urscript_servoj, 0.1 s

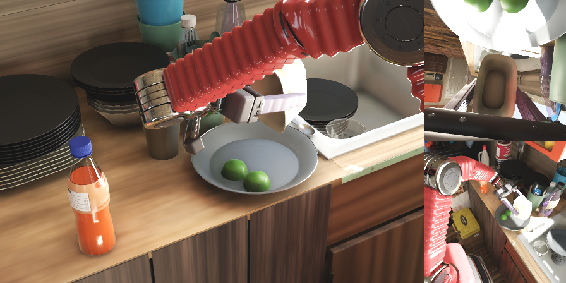R joints -34 28 99 -63 94 -46, 551 68 1059, 23 -92 -32, 97 22 5, 85. Camera -291 634 1642, 73 -37 -57, -47 -88 -3
servoj([-0.5977, 0.4821, 1.7256, -1.0974, 1.6464, -0.8031])
rq_move(86)

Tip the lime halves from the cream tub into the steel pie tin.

servoj([-0.5783, 0.4335, 1.6836, -0.9822, 1.5848, -0.8588])
rq_move(104)
